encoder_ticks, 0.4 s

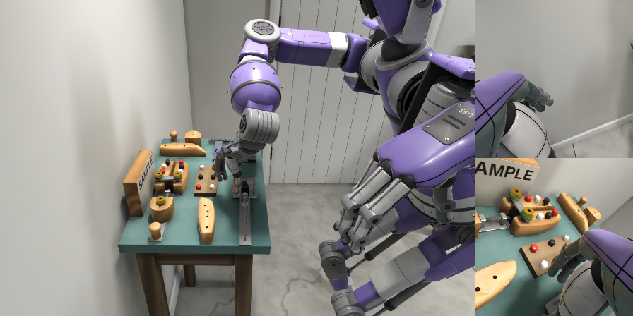R joints 130 2 -112 99 -101 98 -27, 466 17 76, -1 3 -100, 54 -84 -3, 51, tips 14 14 124, 24 80 125, 7 80 125, -10 40 66. L joints 129 119 -52 128 102 -93 21, 269 441 332, 0 0 -100, -98 -18 0, 96, tips 15 12 123, 21 -106 124, 4 -106 125, -13 -107 122. Torso joints 364. Base. Camera 438 709 573, 1 -85 -52, -100 -1 0
3527,2070,770,3174,900,3168,1746,51,14,14,124,24,80,125,7,80,125,-10,40,66,3518,3407,1452,3503,3212,993,2288,96,15,12,123,21,-106,124,4,-106,125,-13,-107,122,364,0,0,2048

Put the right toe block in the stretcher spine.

3550,2080,733,3203,749,3015,1490,51,15,14,124,24,79,125,7,80,125,-10,41,65,3518,3407,1453,3503,3212,992,2288,96,15,12,123,21,-106,124,4,-106,125,-13,-107,122,363,0,0,2048
